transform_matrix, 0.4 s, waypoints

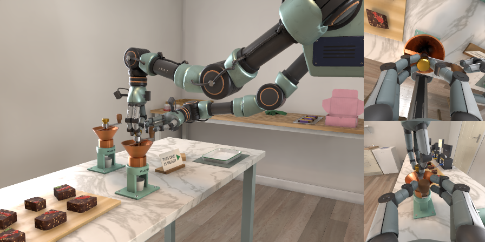R 631 23 206, 21 96 -17, 98 -21 0, 24, tips 0 -21 145, 12 19 147, -12 20 146. L 635 109 211, 0 3 -100, 19 -98 -3, 17, tips 0 18 145, 12 -16 146, -12 -17 146. Base. Camera 14 1005 422, 45 -88 -16, -89 -46 1
right matrix: 0.035 0.977 0.209 0.631 0.170 -0.212 0.962 0.023 0.985 0.002 -0.174 0.206; gripper: 0.024; thumb: 0.000 -0.021 0.145; index: 0.012 0.019 0.147; middle: -0.012 0.020 0.146
left matrix: 0.981 0.195 0.001 0.635 0.195 -0.980 0.033 0.109 0.008 -0.032 -0.999 0.211; gripper: 0.017; thumb: 0.000 0.018 0.145; index: 0.012 -0.016 0.146; middle: -0.012 -0.017 0.146
base: 0.000 0.000 0.000

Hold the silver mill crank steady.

right matrix: 0.036 0.977 0.212 0.631 0.181 -0.215 0.960 0.023 0.983 0.004 -0.185 0.206; index: 0.012 0.020 0.147; middle: -0.012 0.020 0.147
left matrix: 0.772 -0.635 0.026 0.633 -0.635 -0.772 0.017 0.110 0.010 -0.030 -1.000 0.209; gripper: 0.003; thumb: 0.000 -0.005 0.134; index: 0.012 0.002 0.138; middle: -0.012 0.002 0.138
